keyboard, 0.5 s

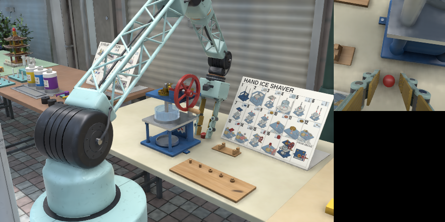R 152 657 1499, -23 94 -25, -73 0 69, 48. Base. Camera 686, -1 35 94, 100 3 0

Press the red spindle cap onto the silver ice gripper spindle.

> x46
